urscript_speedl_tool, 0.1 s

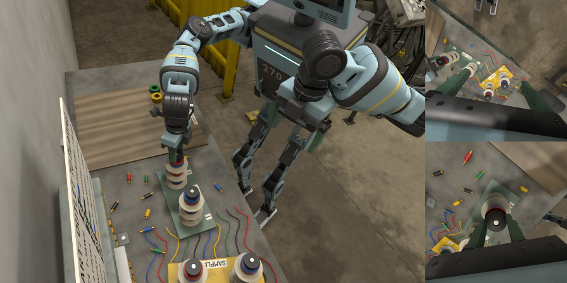R -51 763 632, 0 100 0, 37 0 93, 40. L 230 496 493, 0 100 0, 69 0 -72, 110. Base. Camera 1755, 6 74 67, 100 -9 0

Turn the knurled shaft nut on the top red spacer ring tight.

speedl(in_tool([0.000, 0.000, 0.000, 0.00, -0.01, 2.01]), a=5) # right
rq_move(184) # right
speedl(in_tool([0.000, 0.000, 0.000, 0.00, 0.00, 0.00]), a=5) # left
rq_move(0) # left
set_base([0.000, 0.000, 0.00])
